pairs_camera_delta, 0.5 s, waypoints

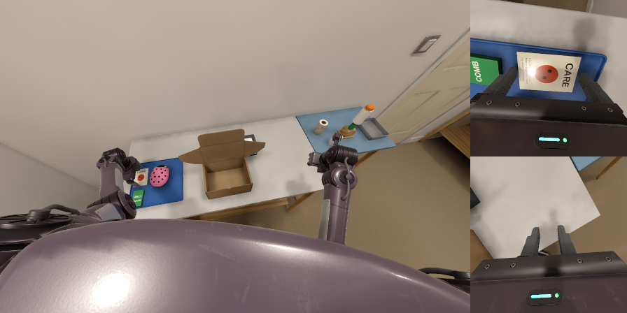R 354 36 695, 10 17 98, 96 23 -14, 30. L -534 108 871, -1 52 86, -21 -84 50, 110. Base. Camera 1605, 0 -52 -85

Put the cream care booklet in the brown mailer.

R: position x=+0 y=+1 z=+0 rotation rx=-0.2 ry=-0.1 rz=-0.5 | L: position x=+1 y=+7 z=+10 rotation rx=-0.2 ry=+0.1 rz=+0.0 | base forward=+0 left=-1 turn_left=+0.0
